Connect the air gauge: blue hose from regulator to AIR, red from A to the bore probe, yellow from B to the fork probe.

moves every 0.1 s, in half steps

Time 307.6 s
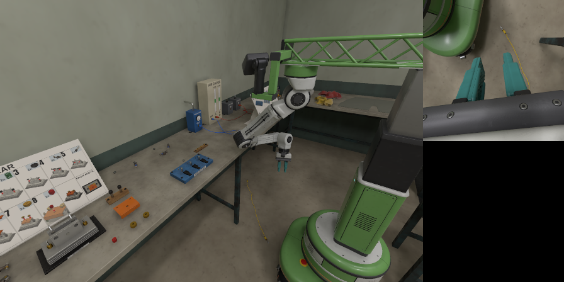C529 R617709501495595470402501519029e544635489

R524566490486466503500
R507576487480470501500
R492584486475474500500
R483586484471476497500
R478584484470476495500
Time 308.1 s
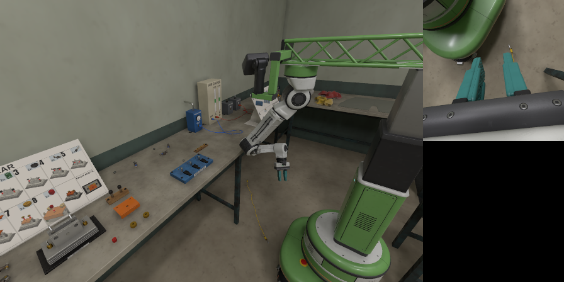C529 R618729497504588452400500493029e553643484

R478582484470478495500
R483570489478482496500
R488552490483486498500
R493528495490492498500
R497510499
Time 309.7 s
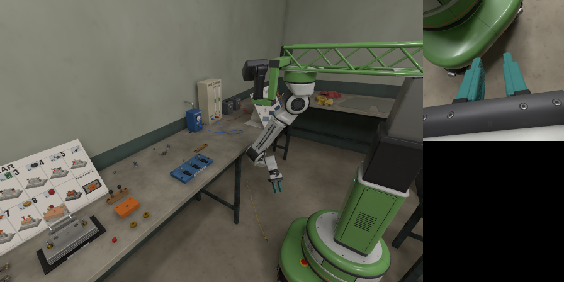C529 R614753495514577437402500478029e563656483

R500550500e503546501
R500554500e505548502
R500554500e505548502
R500546500e500544500
R500544500e500544500
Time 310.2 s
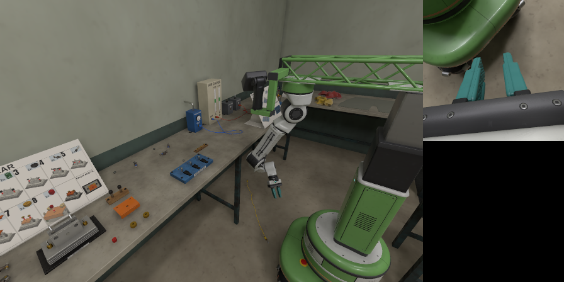C529 R614766495514577437402500478029e564668483

R500544500e499544498
R500544500e500544500
R500544500e500542500
R500542500e499542498
R500542500e499544498
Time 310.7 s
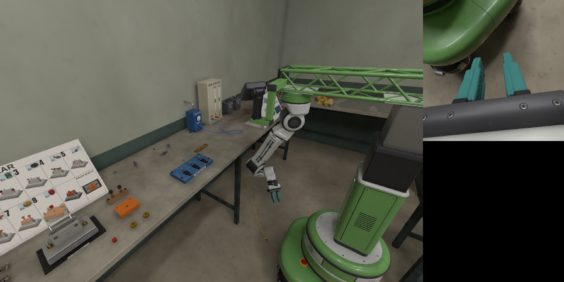C529 R614778495514577437402500478029e564680483

R500542500e497544499
R500544500e498544501
R500542500e497544499
R500544500e500544500
R500544500e500544500
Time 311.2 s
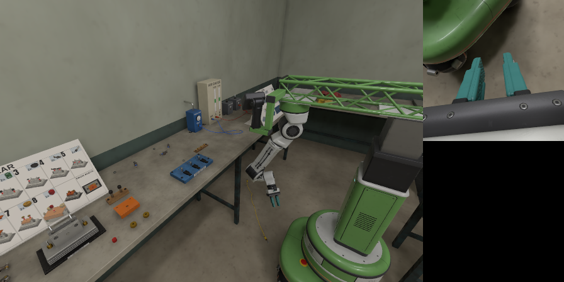C529 R614789495514577437402500478029e564691483

R500546500e502544499
R500544500e500544500
R500542500e497544499
R500544500e499544498
R500544500e500544500
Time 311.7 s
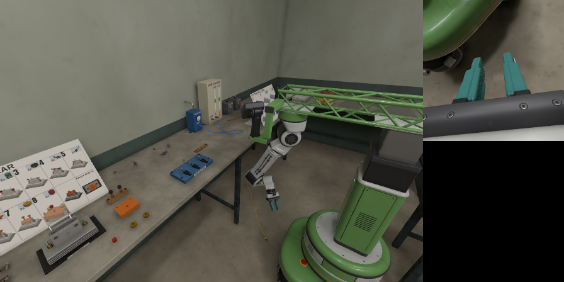C529 R614801494514577437402500478029e564703483

R500542500e500542500
R500540500e497542499
R500542500e499544498
R500546500e500544500
R500546500e501544502
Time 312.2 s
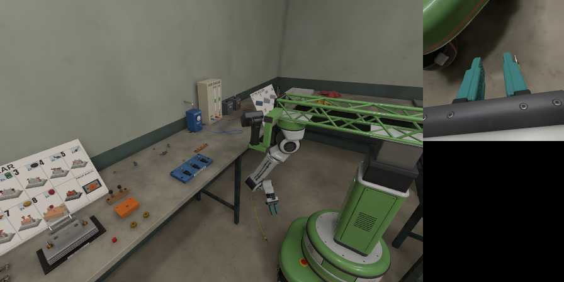C529 R614812494514577437402500478029e564714483

R500542500e498542501
R500540500e499542498
R500542500e499542498
R500542500e500544500
R500544500e500544500
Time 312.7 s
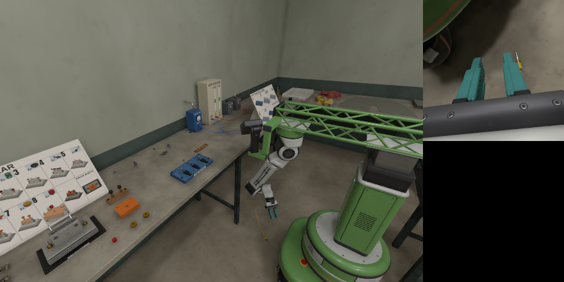C529 R614823494514577437402500478029e564725483

R500544500e500544500
R500542500e500544500
R500542500e500542500
R500542500e500542500
R500542500e500542500
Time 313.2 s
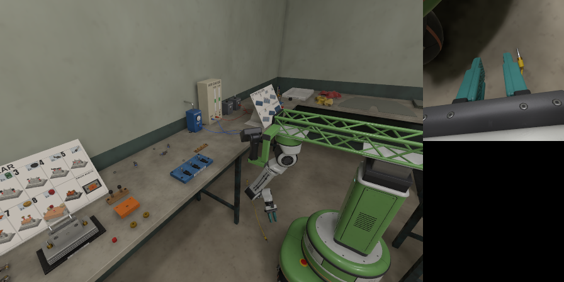C529 R614834494514577437402500478029e564737483

R500540500e499542498
R500538500e497540499
R500532500e493538499
R500524500e492532498
R500518500e495524498
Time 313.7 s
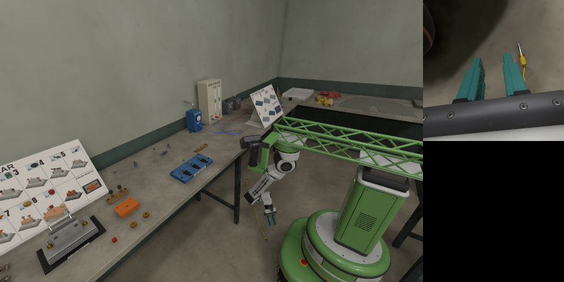C529 R614843495514577437402500478029e563747483

R500512500
hold
hold
hold
R498502501
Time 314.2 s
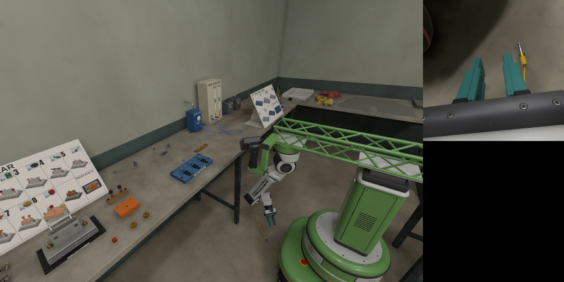C529 R614845495514577437402500478029e563748483

R486512499500498500500
R473524496500496500500
R460534497500494500500
R455538497501492502500
R451540497501492502500
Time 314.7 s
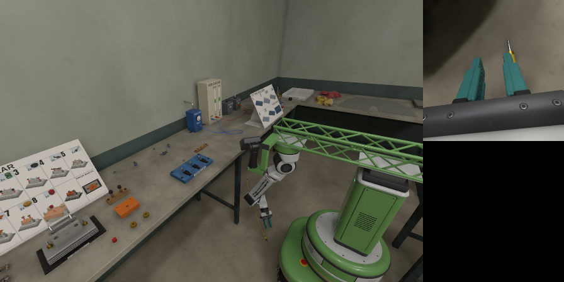C529 R605852494517577438404500473029e563748482

R452540496500492500500
R457534496500494500500
R468526499501494502500
R481514499
hold
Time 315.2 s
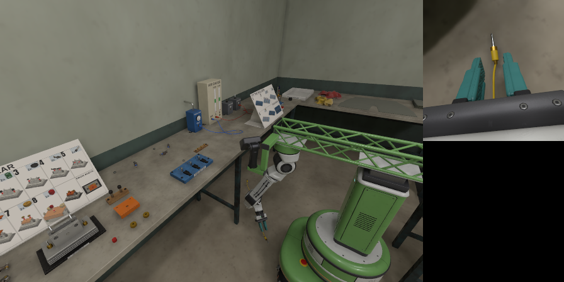C529 R597859493520577439405500469029e564749482

hold
hold
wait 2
R501502502
hold
R501500502
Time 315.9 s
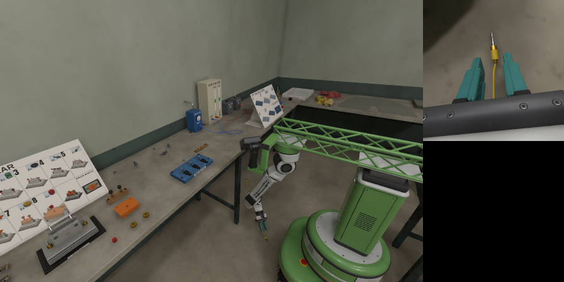C529 R597859493520577439405499469029e564749482

hold
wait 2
R504518491
R508536480
R511548474502502499500
R509550475502502499500
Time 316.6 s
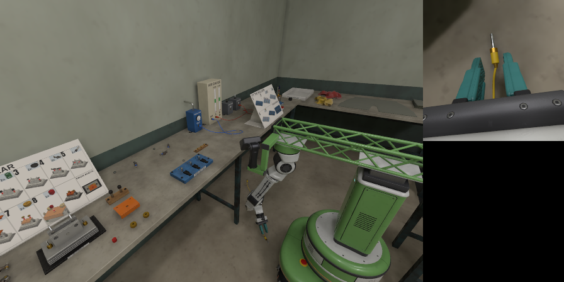C529 R598865490520577439405500469029e570751483

R508542480
R504532486
R502524492
R502522492
R502514495
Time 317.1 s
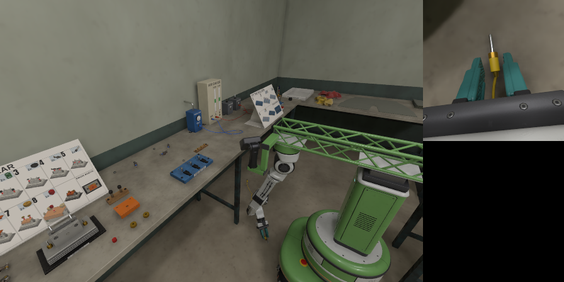C529 R599874486520577439405500470029e580754488

hold
R502502499500500500500
hold
R502502499500500500470
hold
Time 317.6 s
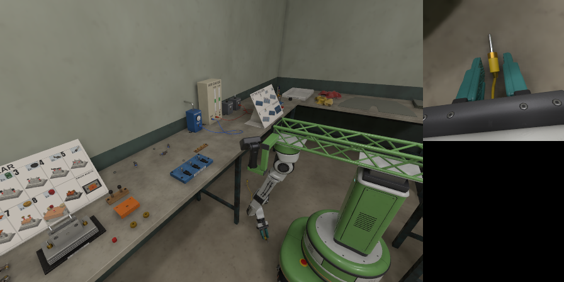C529 R600874486519577439405500470029e581754489

hold
hold
hold
hold
hold
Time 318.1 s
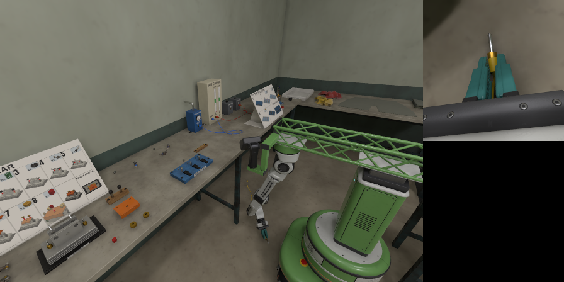C529 R599874486519577439405500470013e581754489

hold
R501500497
R501496497e499496498
R501488497e500488500
R502480499e501478502
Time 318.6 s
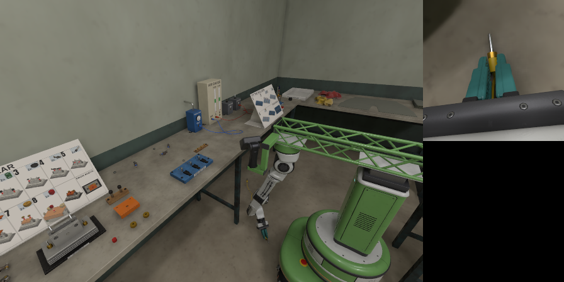C529 R600873486519577439405500470013e580753489

R500472500e501472502
R500466500e501466502
R500460500e499460498
R500454500e492458493
R500448500e484456486
